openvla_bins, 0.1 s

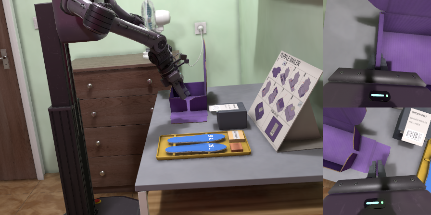R 89 -48 1727, 49 80 34, 32 20 -93, 6. L 135 -75 2108, 56 80 22, -6 30 -95, 9. Base. Camera 567, -9 -95 -29

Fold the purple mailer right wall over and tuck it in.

127 130 124 131 143 129 18 128 128 128 128 128 128 13 128 128 128
